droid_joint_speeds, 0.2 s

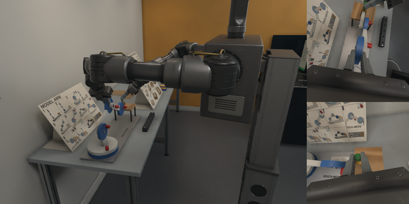R joints 85 37 -110 84 -21 -18 -75, 728 -228 179, 67 30 -68, 40 -92 0, 16. L joints 91 11 -102 60 -47 22 -110, 683 4 243, 12 -56 -82, -98 -21 0, 16. Torso joints 825. Base. Camera -5 895 679, 38 -84 -38, -91 -41 -2

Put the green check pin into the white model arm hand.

[-0.05, -0.01, -0.01, -0.04, 0.06, 0.00, -0.04, 1.00, 0.00, 0.00, 0.00, 0.00, 0.00, 0.00, 0.00, 1.00, 0.000, 0.000, 0.000, 0.00]
